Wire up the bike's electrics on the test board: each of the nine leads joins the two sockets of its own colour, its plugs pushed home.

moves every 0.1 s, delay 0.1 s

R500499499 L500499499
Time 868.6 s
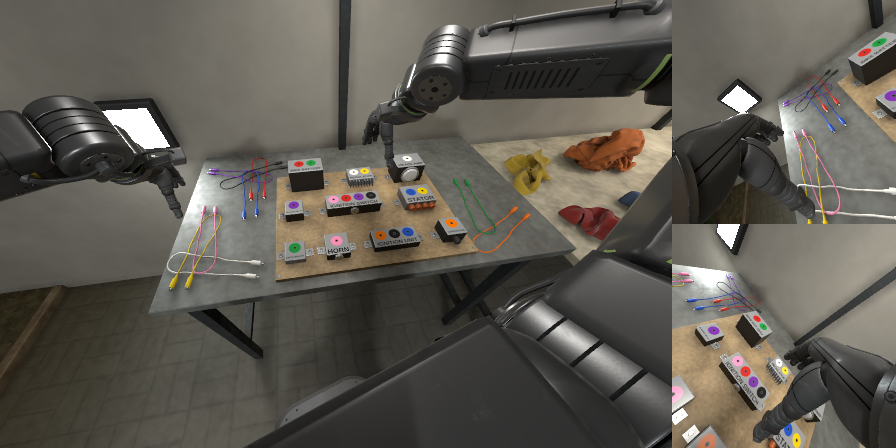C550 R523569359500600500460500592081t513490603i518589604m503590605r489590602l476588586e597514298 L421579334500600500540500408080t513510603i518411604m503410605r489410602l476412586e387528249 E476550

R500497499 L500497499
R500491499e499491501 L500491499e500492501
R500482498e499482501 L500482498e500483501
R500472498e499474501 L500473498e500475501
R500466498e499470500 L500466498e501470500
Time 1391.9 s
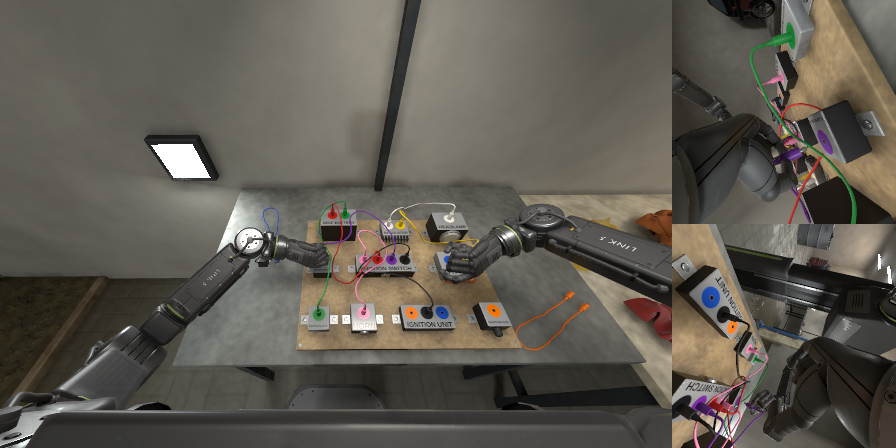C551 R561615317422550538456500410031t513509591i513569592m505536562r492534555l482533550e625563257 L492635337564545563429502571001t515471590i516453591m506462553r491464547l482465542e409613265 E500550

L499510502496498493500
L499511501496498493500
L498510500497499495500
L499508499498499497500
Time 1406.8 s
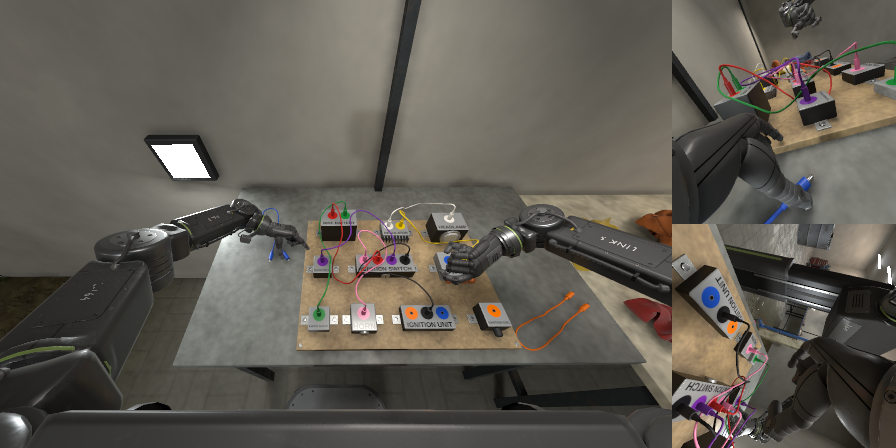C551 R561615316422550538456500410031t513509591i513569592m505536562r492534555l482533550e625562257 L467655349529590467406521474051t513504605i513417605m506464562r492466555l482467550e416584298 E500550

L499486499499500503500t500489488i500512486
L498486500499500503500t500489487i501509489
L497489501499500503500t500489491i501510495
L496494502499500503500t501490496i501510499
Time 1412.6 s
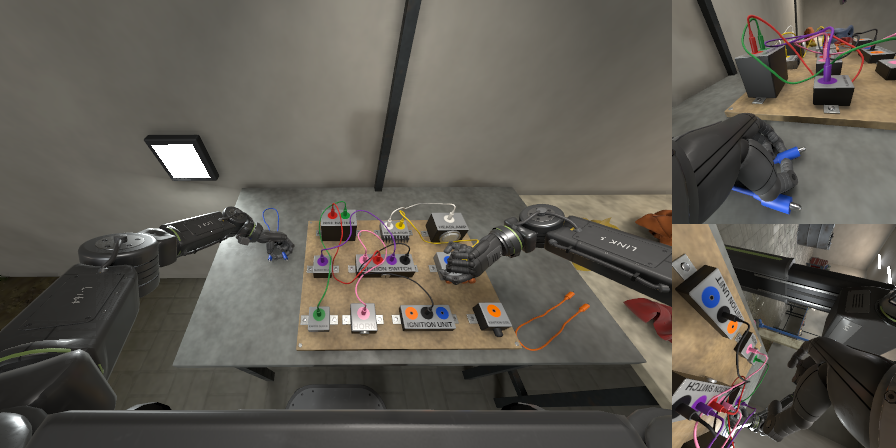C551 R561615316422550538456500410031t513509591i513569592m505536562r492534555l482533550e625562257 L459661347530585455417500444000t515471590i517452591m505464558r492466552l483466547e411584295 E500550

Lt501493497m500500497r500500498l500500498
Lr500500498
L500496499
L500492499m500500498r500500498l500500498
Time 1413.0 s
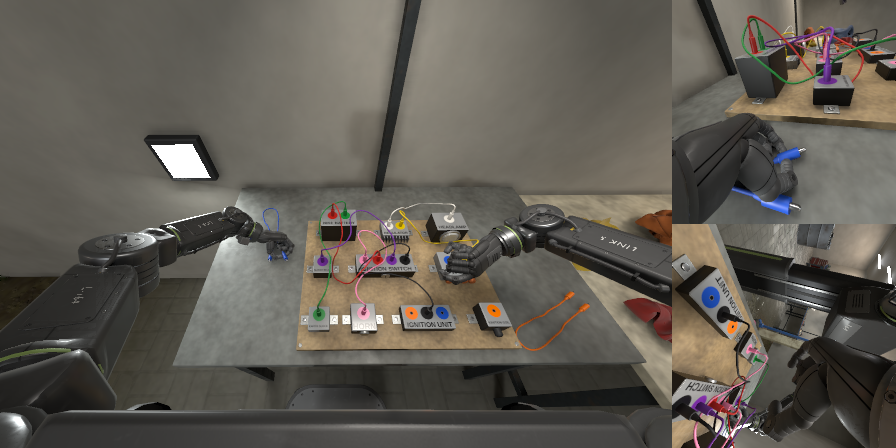C551 R561615316422550538456500410031t513509591i513569592m505536562r492534555l482533550e625562257 L459660347530584455417500444001t515471590i516452591m505464556r492466550l482466545e411584295 E500550

L500484499e493487502
L499477499
L499473499m500499499r500499499l500499499
L499475498
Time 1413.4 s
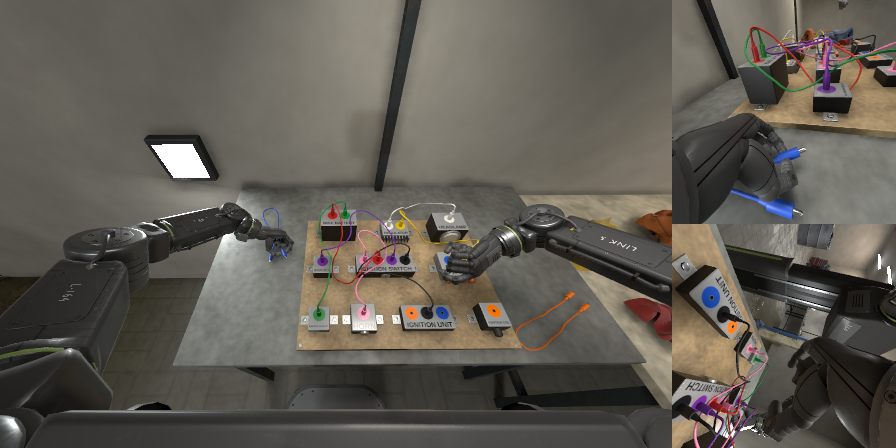C551 R561615316422550538456500410031t513509591i513569592m505536562r492534555l482533550e625562257 L459654347529585456417500444001t515471590i516452591m505463554r492466548l482466544e408578295 E500550

L500482498t501491496i501509495m500499499
Lt501493497i501507496r499499499l500499499
hold
hold
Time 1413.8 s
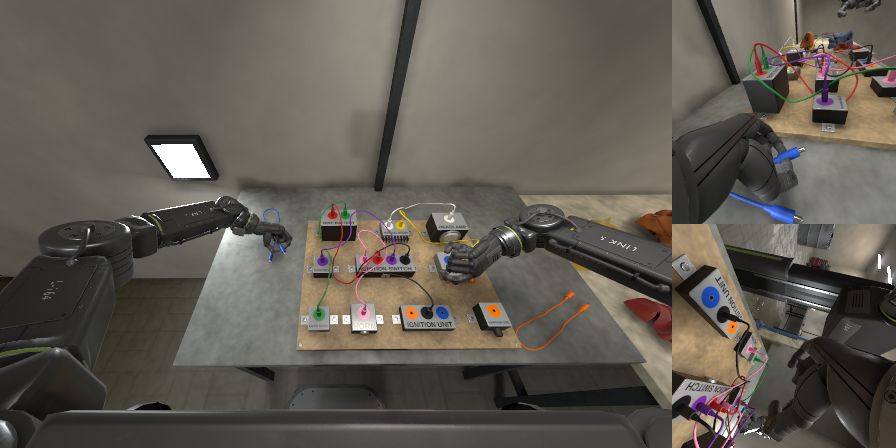C551 R561615316422550538456500410031t513509591i513569592m505536562r492534555l482533550e625562257 L459650347530585456417500444001t515471590i515452591m505462553r492465547l482465543e405576295 E500550

Lr500499499
hold
L499494499
L499485499
L499472499
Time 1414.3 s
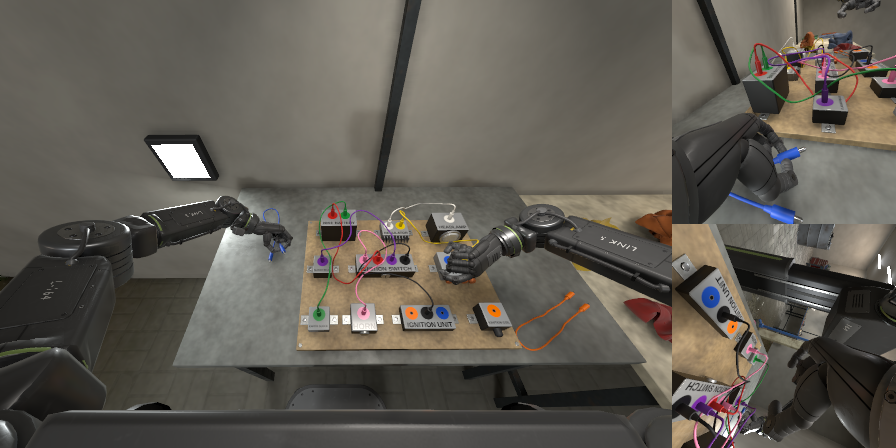C551 R561615316422550538456500410031t513509591i513569592m505536562r492534555l482533550e625562257 L459649347530584455417500444001t515471590i516452591m505462553r492464547l482465542e405575295 E500550

L500460499
L501448499501500500500
L501437498502501501500t501491496i502509495
L502430498504502502500t501489495i502511494
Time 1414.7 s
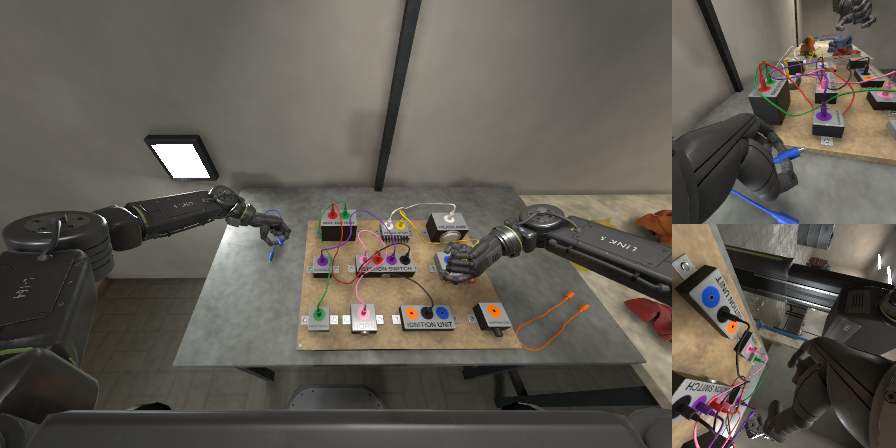C551 R561615316422550538456500410031t513509591i513569592m505536562r492534555l482533550e625562257 L459636347529585456417500444001t515471590i516452591m505462553r492464546l482465542e399565293 E500550

L503426497505503503500t502488494i502512493
L504426497507504504500t502486493i501513492
L505426497508505504500t502485492i502514491
L506426497509505504500t502484491i503515490
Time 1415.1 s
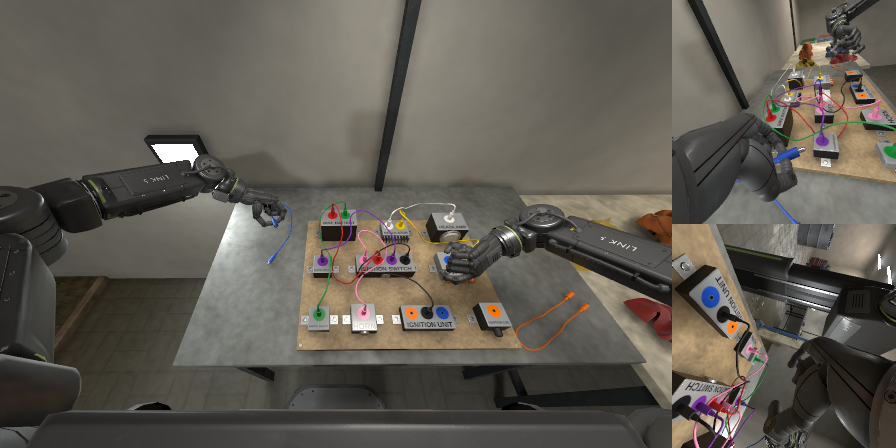C551 R561615316422550538456500410031t513509591i513569592m505536562r492534555l482533550e625562257 L460612347524589461415500447001t514470589i515452591m505462553r492464546l482465542e394551290 E500550

L508426496509506505500
L509426496510506505500t503485492
L510426495511506505500e504462495
L511426495512507505500
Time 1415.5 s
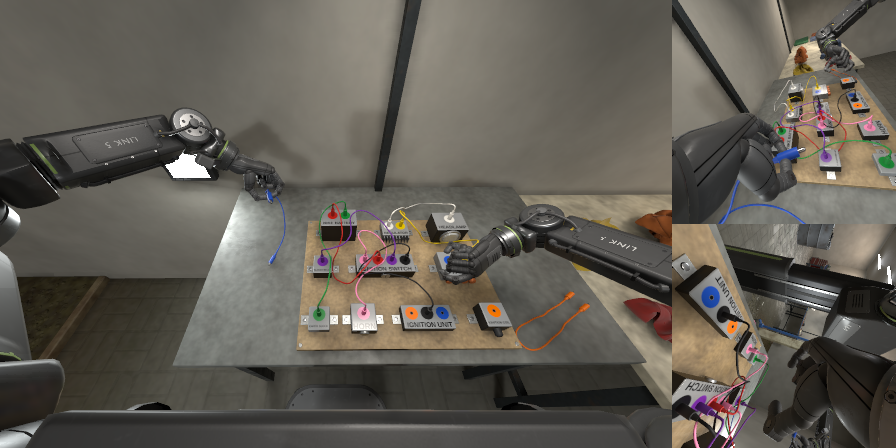C551 R561615316422550538456500410031t513509591i513569592m505536562r492534555l482533550e625562257 L462588347517594470412501452000t514470589i516452591m505462553r492464546l482465542e393539288 E500550

L512426494513507506500
L514427494515508506500
L516427493516509506500
L517428493518509506500
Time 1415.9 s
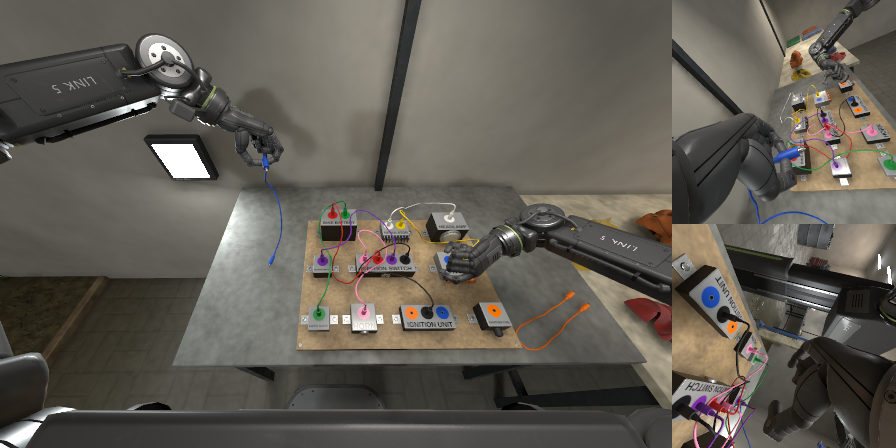C551 R561614316422550538456500410031t513509591i513569592m505536562r492534555l482533550e625562257 L466564346509598484408502460000t514470589i516452591m505462553r492464546l482465542e396527286 E500550

L518429492519510506500
L520433491521510506500
L521437491522511505500
L522442491522511504500
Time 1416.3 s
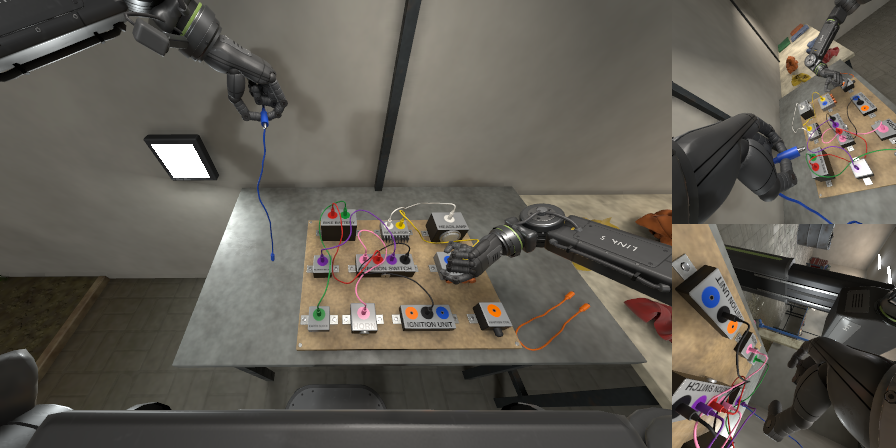C551 R561614316422550538456500410031t513509591i513569592m505536562r492534555l482533550e625562257 L472541344501600506404503471000t514470589i516452591m505462553r492464546l482465542e401516284 E500550

L522447491522511503500
L522453491523511503500e512478493
L521458491523511502500
L521463490523511502500
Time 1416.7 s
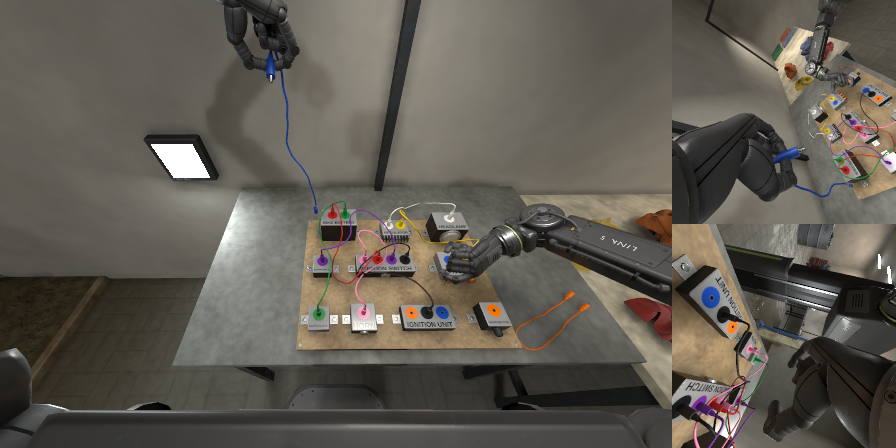C551 R561614317422550538456500410031t513509591i513569592m505536562r492534555l482533550e625562257 L479524343499595531401504484000t514470589i516452591m505462553r492464546l482465542e405509282 E500550

L520468490523511500500
L519472491523511500500
L519476492523511499500t502489495i501511494
L518478492523511498500t503487494i502512493
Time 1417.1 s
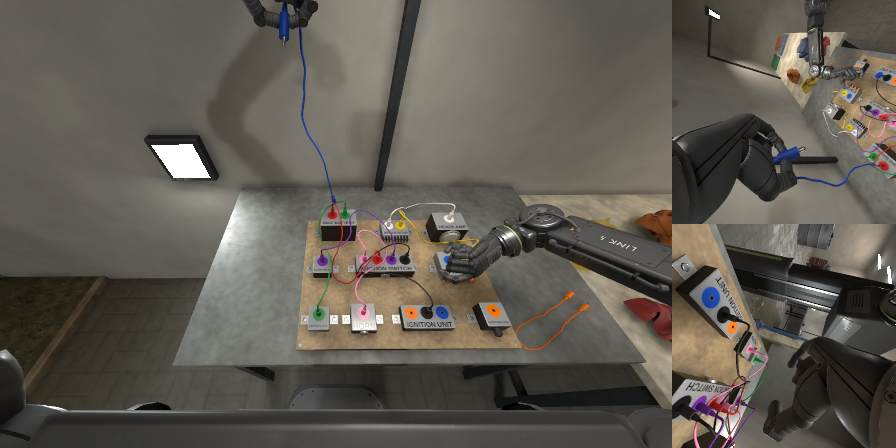C551 R561615317422550538456500410031t513509591i513569592m505536562r492534555l482533550e625562257 L487513341504584554400506498000t514470589i516452591m505462553r492464546l482465542e406506280 E500550

L517481492523511497500t502492497i500508496m500500499
L516484492523511496500t503491496i498509495
L515486493523511496500t502492496i500509495
L513489494522510495500t502493497i500507496
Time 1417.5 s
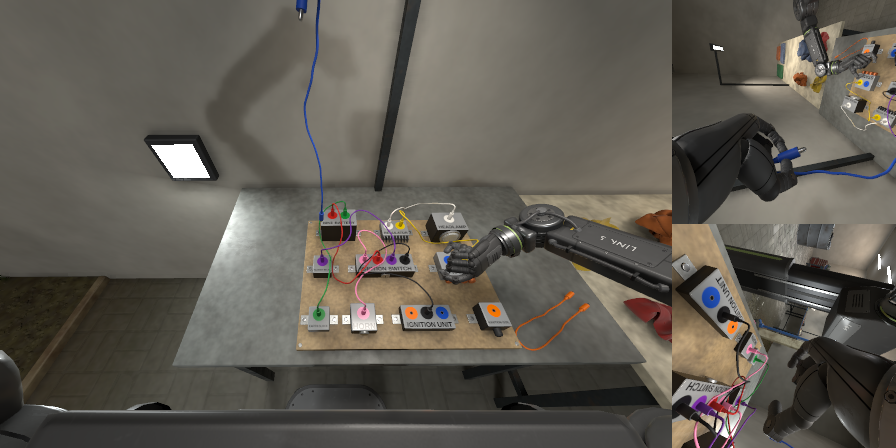C551 R561615317422550538456500410031t513509591i513569592m505536562r492534555l482533550e625562257 L493507339514567573401507513001t515471590i516452592m505462552r492464546l482465542e404507279 E500550

L510491494520509495500
L507493495517508495500
L505494496514507496500
L503495497511506497500
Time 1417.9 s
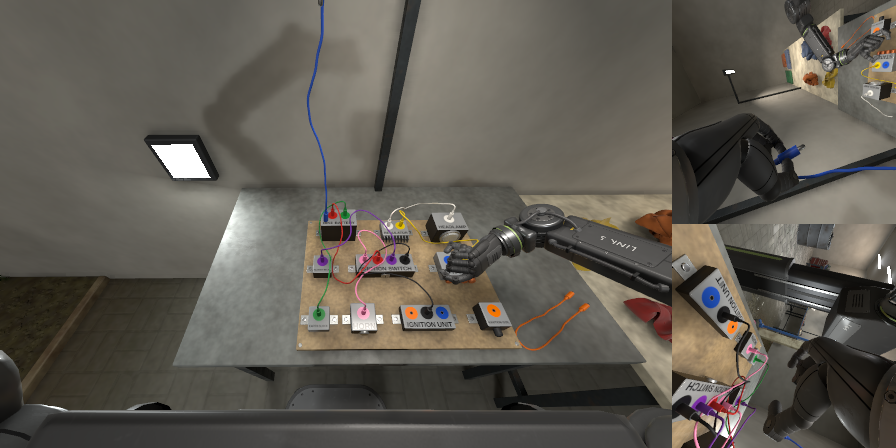C551 R561615317422550538456500410031t513509591i513569592m505536562r492534555l482533550e625562257 L497503338525548584403508524001t516471590i515452592m505462552r492464546l482465542e401510279 E500550

L502495498508504497500
L501495498505503498500
hold
L499498498
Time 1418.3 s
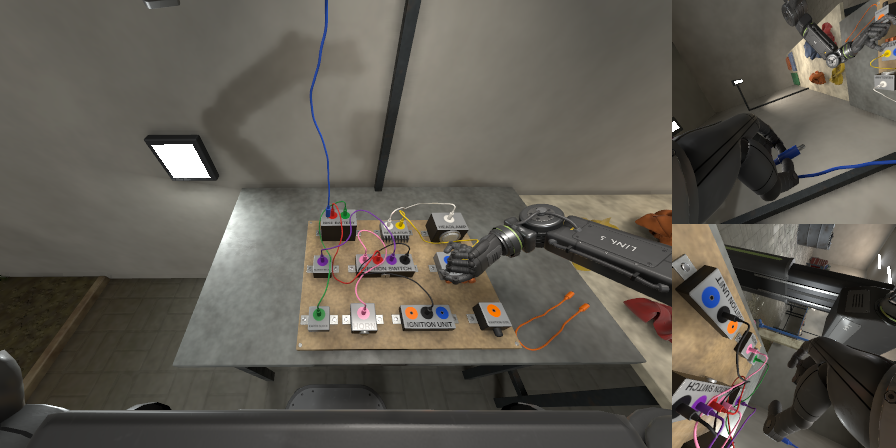C551 R561615317422550538456500410031t513509591i513569592m505536562r492534555l482533550e625562257 L499501338531540587405509530001t516471590i515452592m505462552r492464546l482465542e400511280 E500550

hold
hold
Lt500492496
hold
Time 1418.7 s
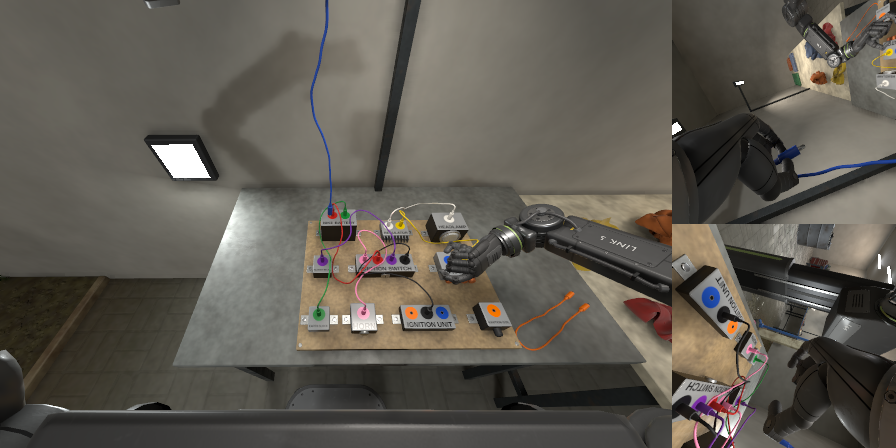C551 R561615317422550538456500410031t513509591i513569592m505536562r492534555l482533550e625562257 L498501338531539587405509530001t516471590i515452592m505462552r492464546l482465542e400511280 E500550

hold
hold
hold
hold
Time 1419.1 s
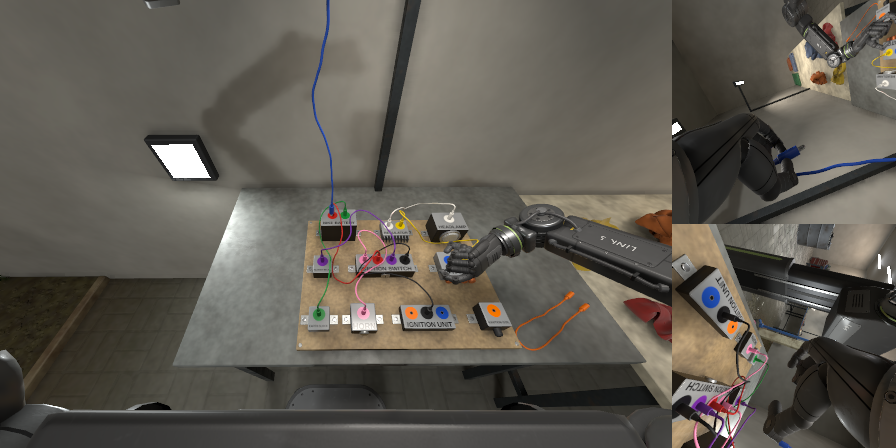C551 R561615317422550538456500410031t513509591i513569592m505536562r492534555l482533550e625562257 L498501338531539587405509530001t515471590i515452592m505462552r492464546l482465542e400511280 E500550

hold
hold
hold
hold
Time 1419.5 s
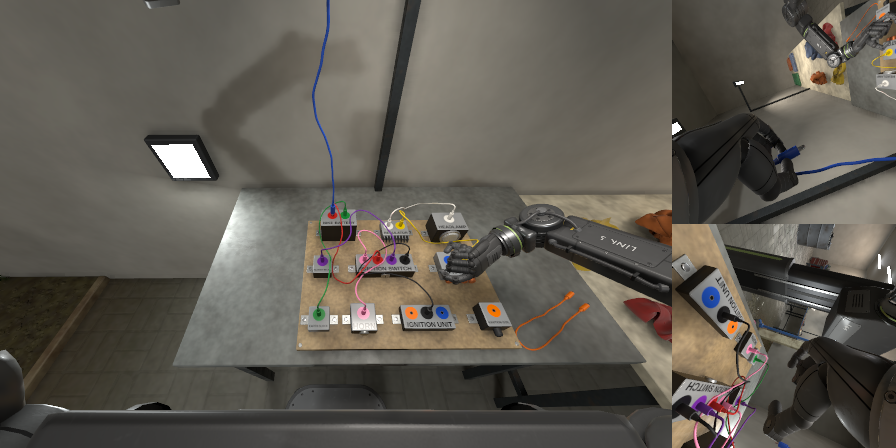C551 R561615317422550538456500410031t513509591i513569592m505536562r492534555l482533550e625562257 L498501338531539587405509530001t515471590i515452592m505462552r492464546l482465542e400511280 E500550

hold
hold
hold
hold
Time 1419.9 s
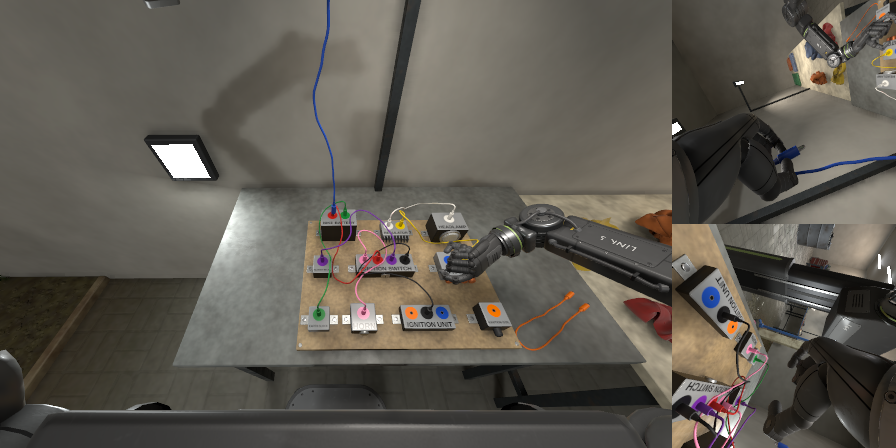C551 R561615317422550538456500410031t513509591i513569592m505536562r492534555l482533550e625562257 L498501338531539587405509530001t515471590i515452592m505462552r492464546l482465542e400511280 E500550

hold
hold
hold
hold
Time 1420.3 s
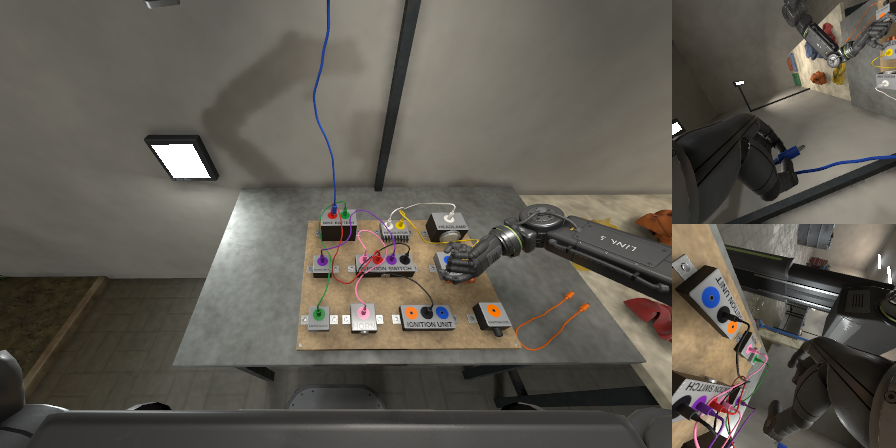C551 R561615317422550538456500410031t513509591i513569592m505536562r492534555l482533550e625562257 L498501338531539587405509530001t515471590i515452592m505462552r492464546l482465542e400511280 E500550

R493494501501502500500t500504500i500496500
R486488503501504501500t501510500i501491500 Lt499493497
R475482507501506501500t501512500i501489500
R466479510501508502500t501511500i501488500
R456478514501509502500i501495500
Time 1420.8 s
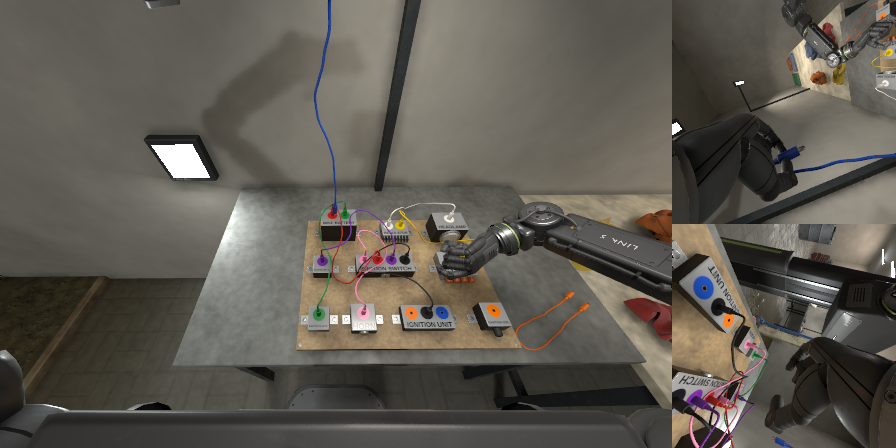C551 R556611318424549542452500412017t514519591i514560592m505536562r492534555l482533550e625562258 L498501338531539587405509530001t514471590i515452592m505462552r492464546l482465542e400511280 E500550

R449477516501509502500i501496500
R444478518501509502500t500499500i500498499
R442480519501510502500t500497499i501493498m500500499r500500499
R441481520502510503500i500499500m500500501r500500501e485503532
